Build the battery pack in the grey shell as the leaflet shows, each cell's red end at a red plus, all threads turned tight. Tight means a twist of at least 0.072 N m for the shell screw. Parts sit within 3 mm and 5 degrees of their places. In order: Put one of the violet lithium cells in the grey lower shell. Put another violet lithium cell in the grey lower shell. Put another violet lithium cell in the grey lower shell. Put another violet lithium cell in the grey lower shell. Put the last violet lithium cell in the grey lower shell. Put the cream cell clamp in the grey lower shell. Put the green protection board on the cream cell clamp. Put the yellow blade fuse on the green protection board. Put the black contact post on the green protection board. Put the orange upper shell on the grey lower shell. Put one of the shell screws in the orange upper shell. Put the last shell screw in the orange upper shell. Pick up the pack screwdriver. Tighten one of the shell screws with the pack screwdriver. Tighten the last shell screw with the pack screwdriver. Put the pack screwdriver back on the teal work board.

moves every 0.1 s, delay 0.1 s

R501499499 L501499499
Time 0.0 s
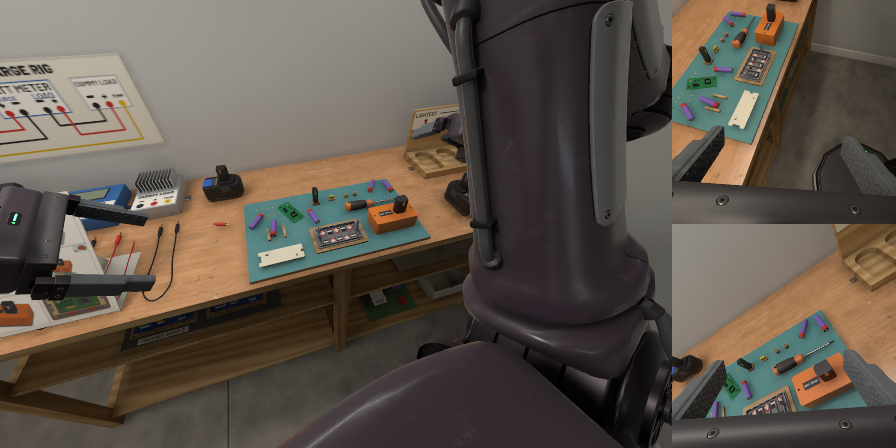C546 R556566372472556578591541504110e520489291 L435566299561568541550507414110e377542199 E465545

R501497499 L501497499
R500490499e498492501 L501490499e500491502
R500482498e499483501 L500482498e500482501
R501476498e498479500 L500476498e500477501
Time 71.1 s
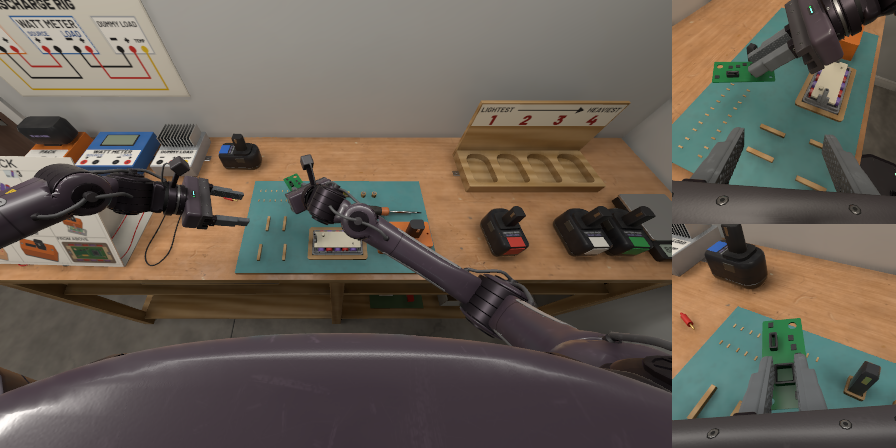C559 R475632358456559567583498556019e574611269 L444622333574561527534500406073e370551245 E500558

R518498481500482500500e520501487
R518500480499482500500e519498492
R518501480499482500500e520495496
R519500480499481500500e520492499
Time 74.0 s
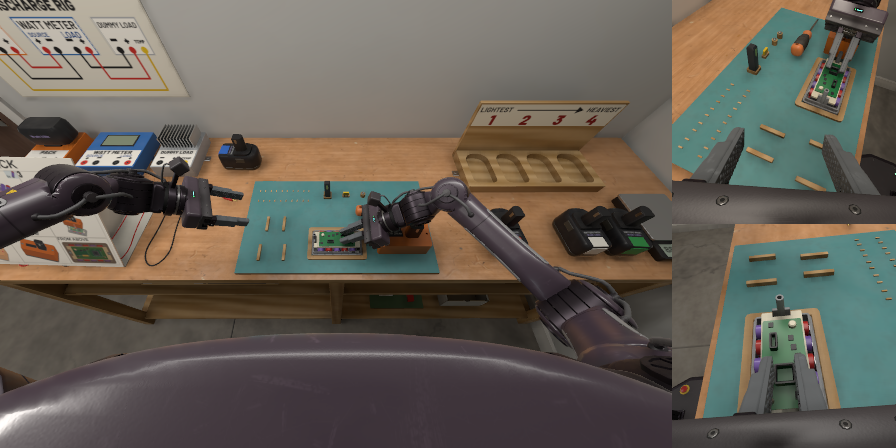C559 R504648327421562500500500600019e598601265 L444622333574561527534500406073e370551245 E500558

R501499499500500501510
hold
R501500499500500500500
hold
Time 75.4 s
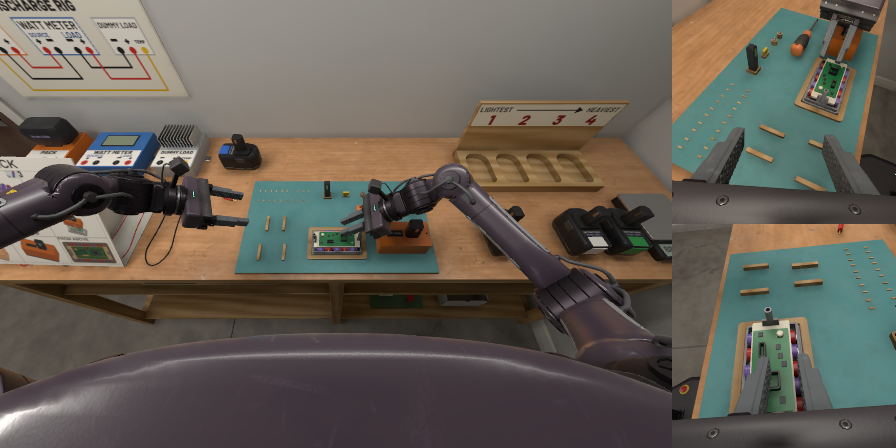C558 R504642336423564500500500600018e596594275 L444622333574561527535500406073e370551245 E500558

R507508551500500497500e477472543
R507508550501500496500e469471542
R506508547501500496500e463469539
R505508541500501497500e458466537
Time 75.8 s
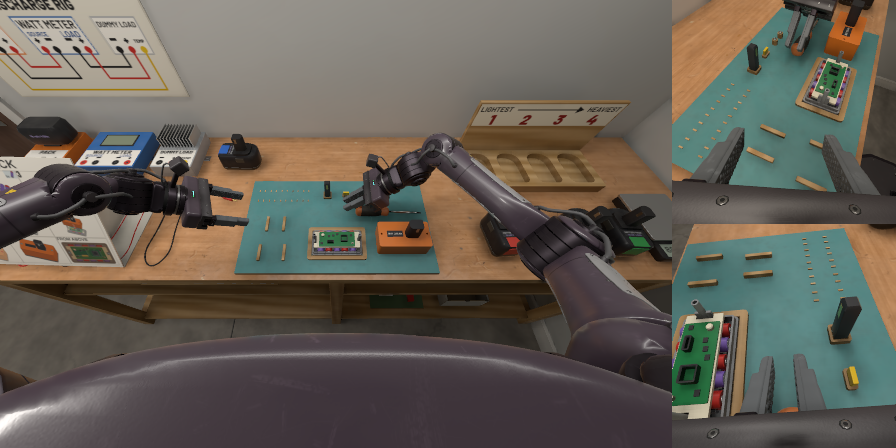C559 R507646358426567499499500600018e584582293 L444622333574561527534500406073e370551244 E500558

R506505532500501498500e460470527
R506502521501501498500e467480518
R504501509e479491509
R502499501e490496504
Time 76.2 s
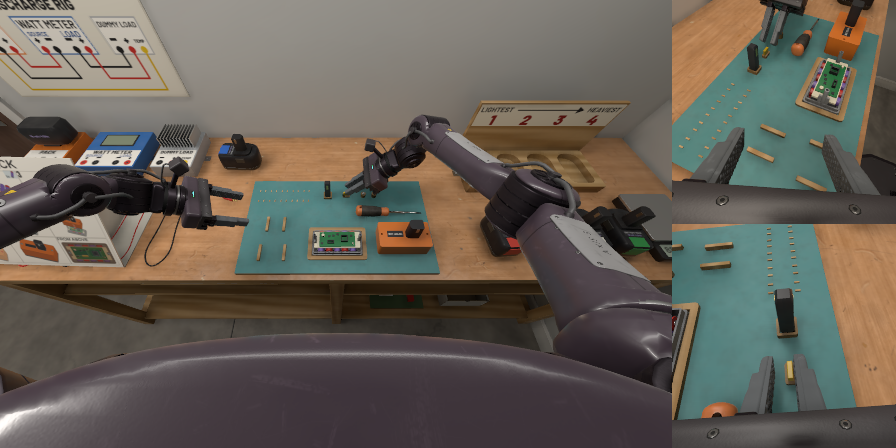C559 R509648371428569500500500600018e572573301 L444622333574561527534500406073e370551244 E500558

Re495498502
hold
hold
hold
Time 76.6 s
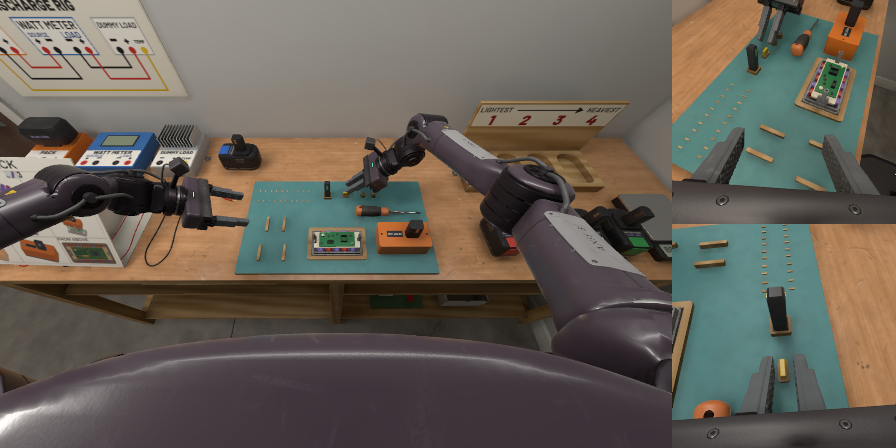C559 R509648372428570500500500600018e571573301 L444622333574561527534500406073e370551244 E500558

hold
R500499496
hold
R501499496
hold
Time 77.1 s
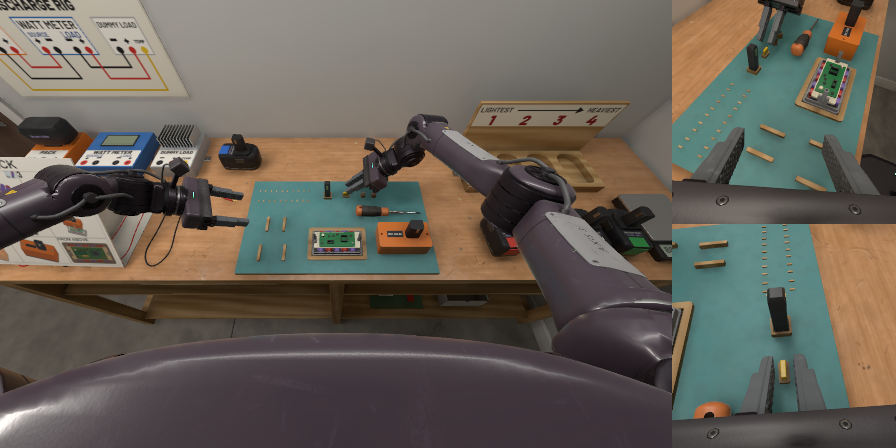C559 R508648371428570500500500600018e572573301 L444622333574561527534500406073e370551244 E500558

hold
hold
R497503497
R493507496
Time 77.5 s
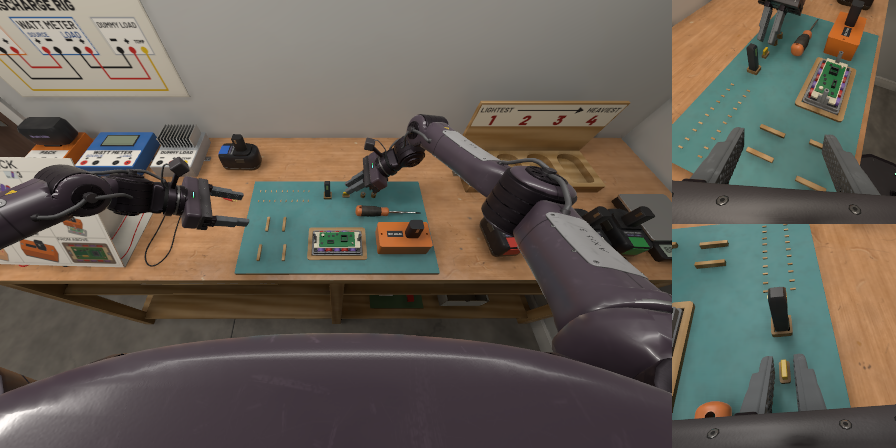C559 R508649371428570500500500600018e571573301 L444622333574561527534500406073e370551244 E500558

R494509496e489502502
R499508497e491501502
R501504498e491499502
Re493499502
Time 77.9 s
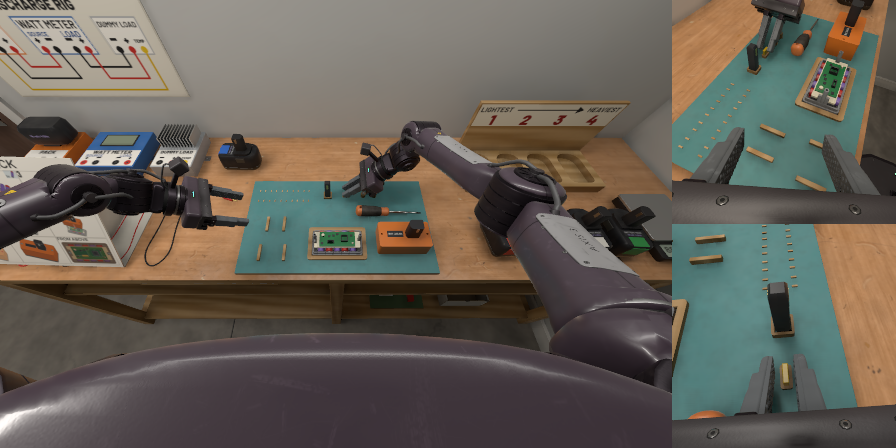C559 R506653371428570500500500600018e569574301 L444622333574561527534500406073e370551244 E500558

hold
R501498497500500500482
hold
hold
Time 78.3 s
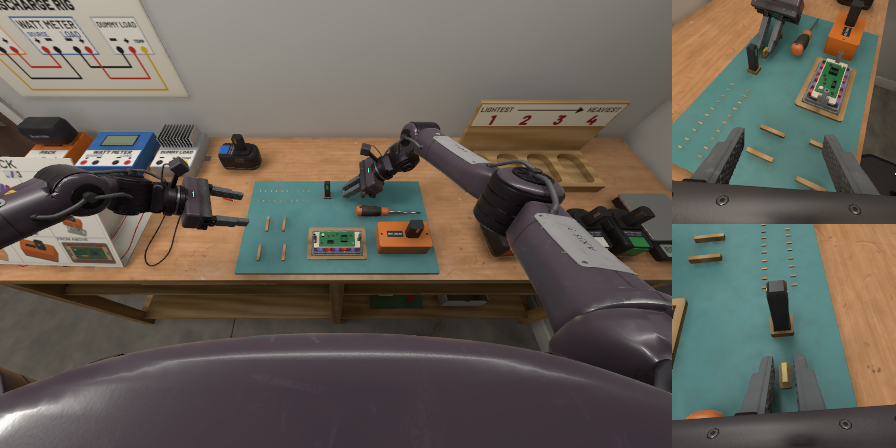C559 R506653371428570500500500600018e569574301 L444622333574561527534500406073e370551244 E500558

R501499497
hold
hold
hold
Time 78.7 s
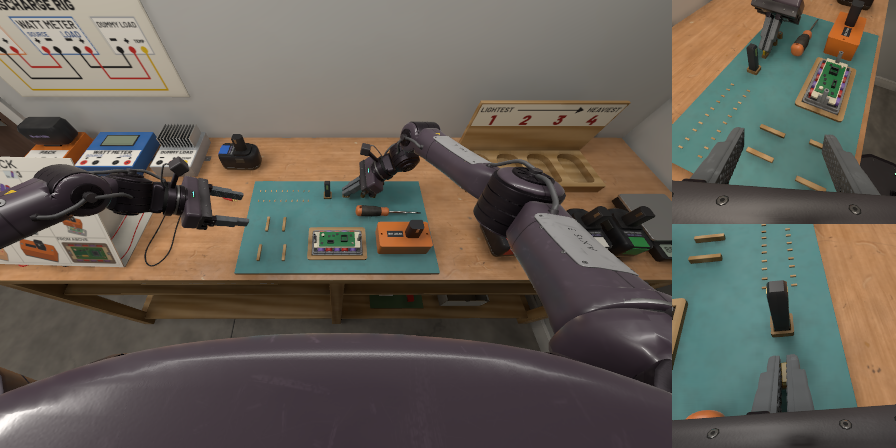C559 R506653371428570500500500600005e569574301 L444622333574561527534500406073e370551244 E500558

hold
R501492497
R500485495e513494500
R497482483e529499494
R494483470e537506486
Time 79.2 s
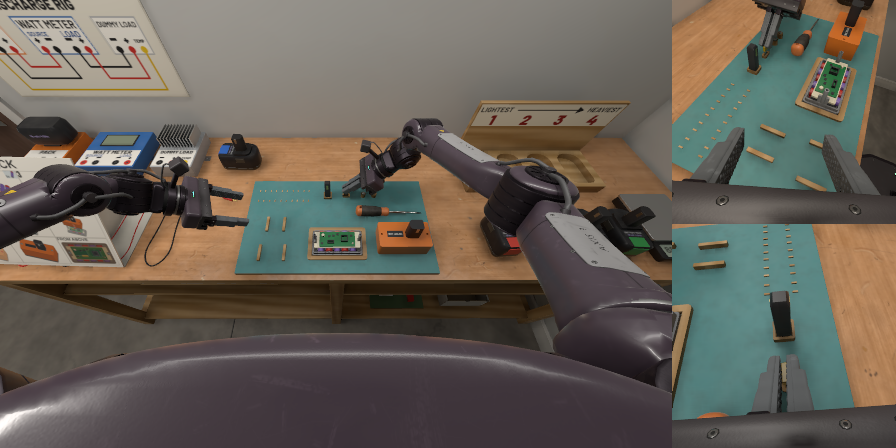C559 R506648368428570500500500600005e578573299 L444622333574561527534500406073e370551244 E500558

R492484460
R490487454500499501500
R488489452
R487490452
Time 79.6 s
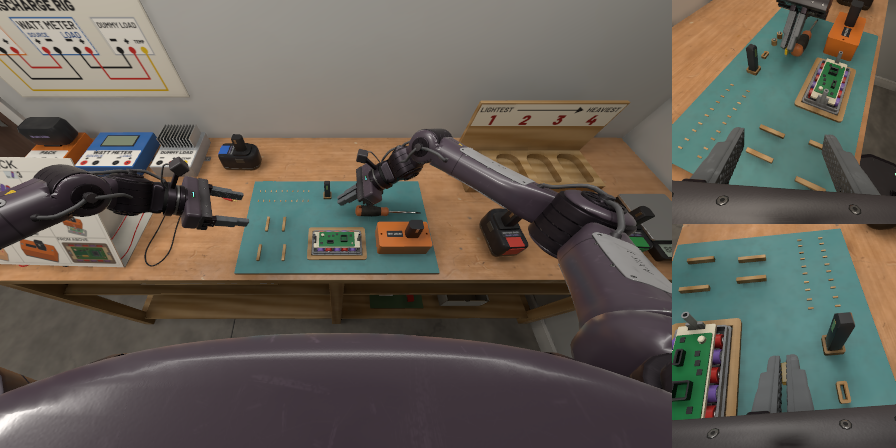C559 R501642350428570500500500600005e593578290 L444622333574561527534500406073e370551244 E500558

R488491453
R489492453
R490494456
R491497462
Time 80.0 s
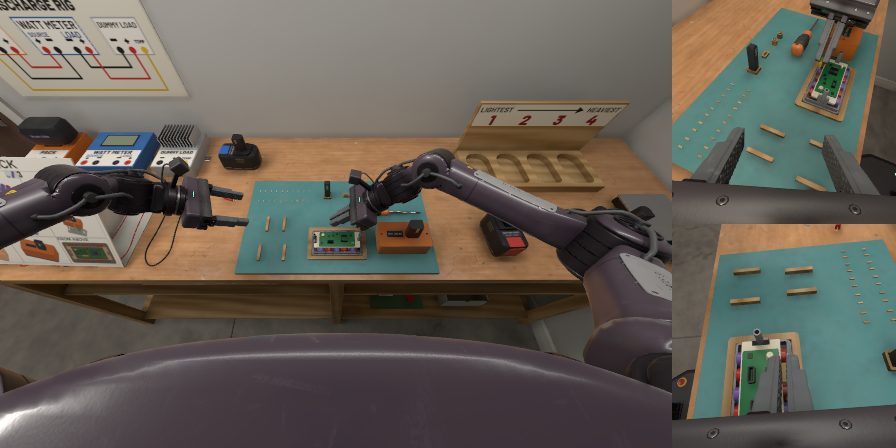C559 R496639330428570500500500600005e602581281 L444622333574561527534500406073e370551245 E500558

R495504477
R499510491
R501508498
hold
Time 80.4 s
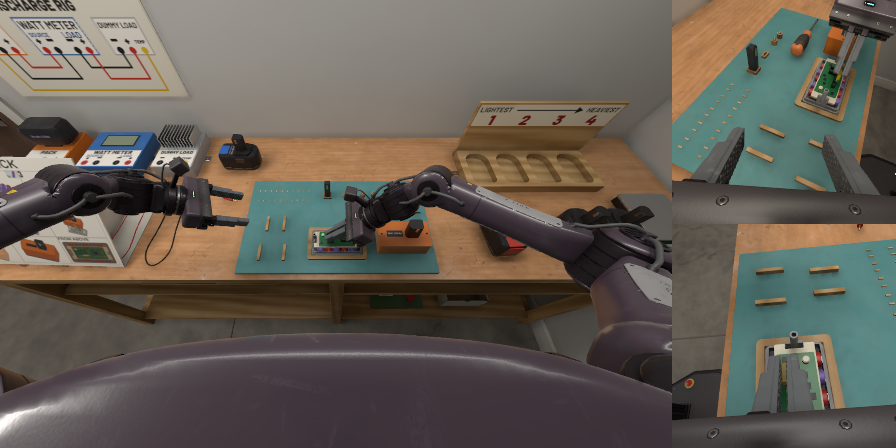C559 R494642324428569500500500600005e603583279 L444622333574561527534500406073e370551245 E500558

hold
hold
hold
hold
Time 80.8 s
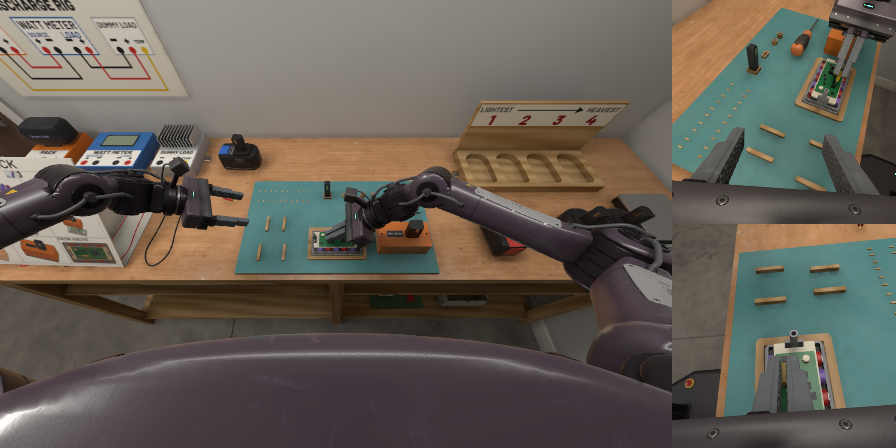C558 R494642324428569500500500600005e603583279 L444622333574561527534500406073e370551245 E500558

R501499500
R501499501
hold
hold
hold
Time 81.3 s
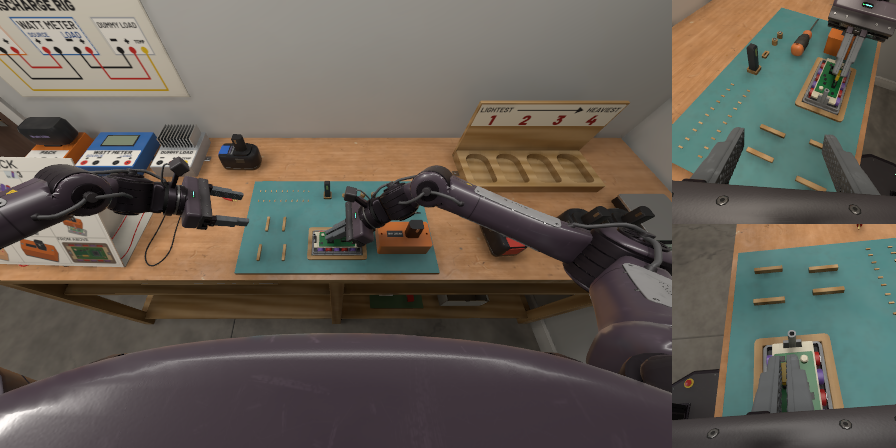C559 R494642325428569500500500600005e603582279 L444622333574561527534500406073e370551245 E500558

R501503499
R501507499
R501507499
R501506499
R502507499
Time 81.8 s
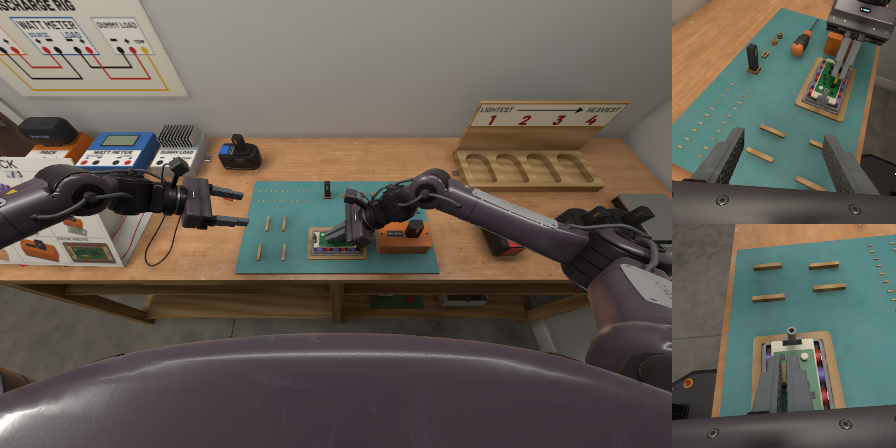C558 R494644325428569500500500600005e602583279 L444622333574561527534500406073e370551245 E500558

R502508499500500499500
R502511499500500498500
R502512499
R502512499
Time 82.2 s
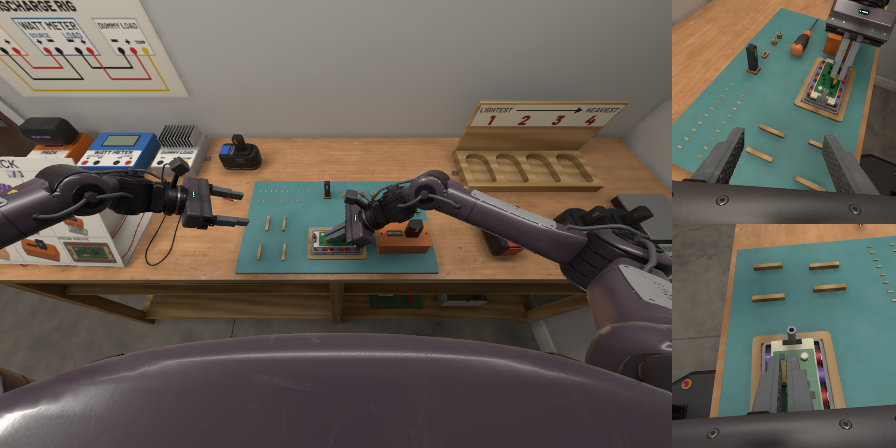C558 R494645326427569500499499600005e602584280 L444622334574561527534500406073e370552246 E500558

hold
hold
R502513499
R502515499499501496500
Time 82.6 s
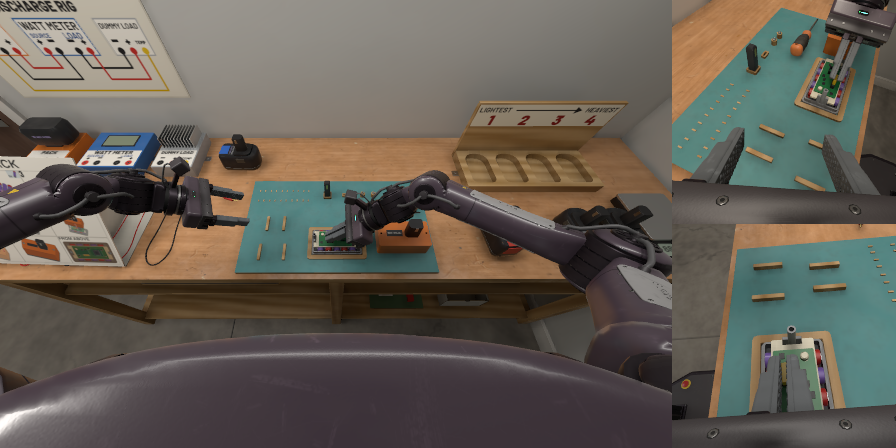C558 R494645326427568500499499600005e602584280 L444622334574561527534500406073e370552246 E500558

R502518499
R503519499
R503516498500500497500
hold
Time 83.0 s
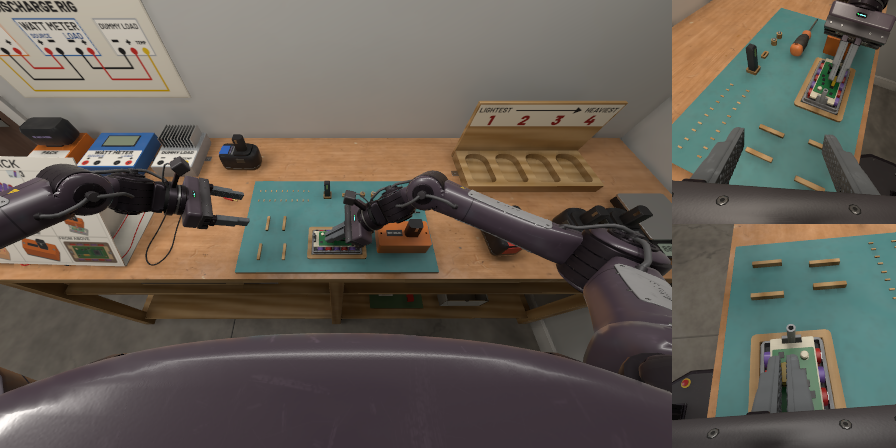C558 R494646327428569500499499600005e601584281 L444622334574561527534500406073e370552247 E500558

hold
hold
R503513498
R503510498
R503506498499501498500
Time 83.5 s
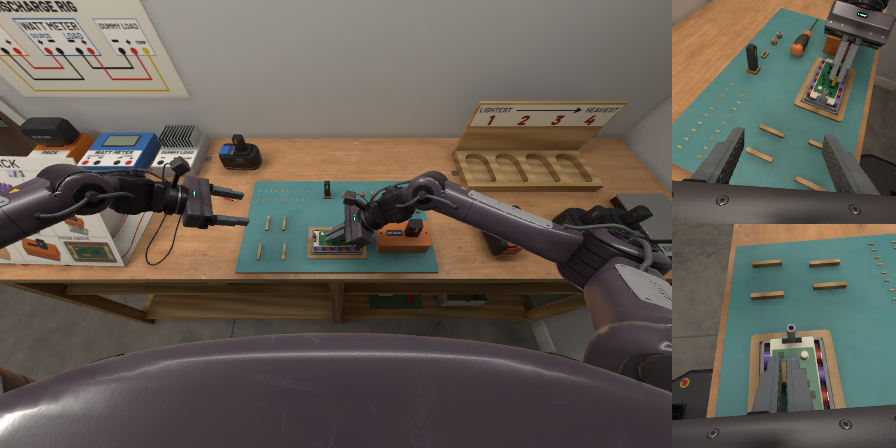C558 R494646326428569500499499600005e602584281 L444622334574561527534500406073e370552247 E500558

R503503498
R502500498500500499500
R502497498500500500500
hold
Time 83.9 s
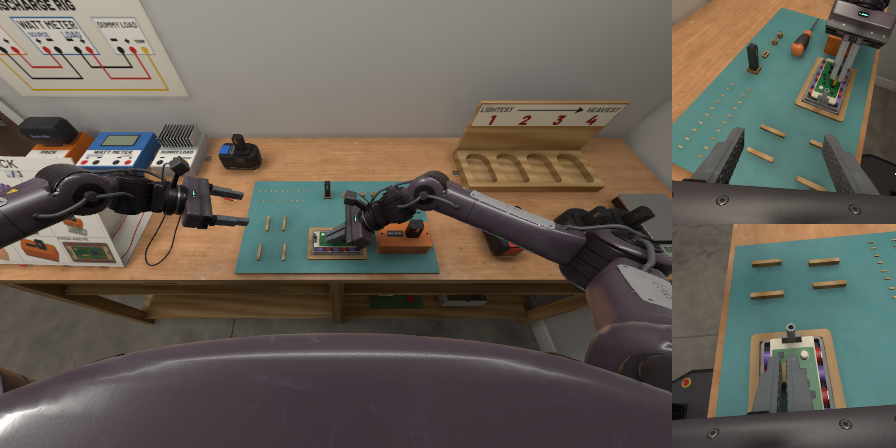C559 R494646325428569500499500600005e602584279 L444622333574561527534500406073e370551245 E500558

R500497499
R500498499
hold
hold
